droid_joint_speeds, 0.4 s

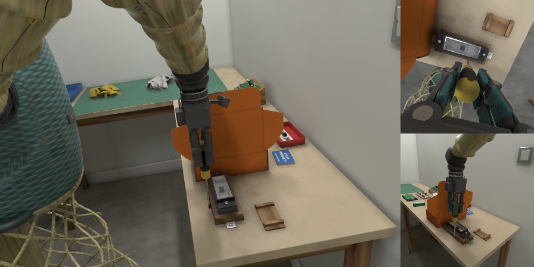R joints 125 42 51 134 -80 -63 -97, 519 -131 174, 0 1 -100, -3 -100 -1, 31. Torso joints 657. Camera 456 -809 549, 9 90 -42, 98 -15 -12

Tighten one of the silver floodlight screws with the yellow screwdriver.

[0.16, 0.10, 0.12, -0.02, 0.25, -0.17, -0.09, 0.81, 0.003]
